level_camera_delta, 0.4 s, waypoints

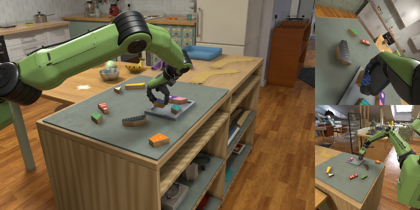R -6 433 1028, 10 95 28, -89 -4 46, 37, tips 15 19 124, 24 70 125, 7 71 125, -10 42 56. Base. Camera 516, -1 40 92, 100 3 0

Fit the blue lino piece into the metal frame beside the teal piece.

R546498499501516495486t501515497i499493498m500492498r500500500 B500500500
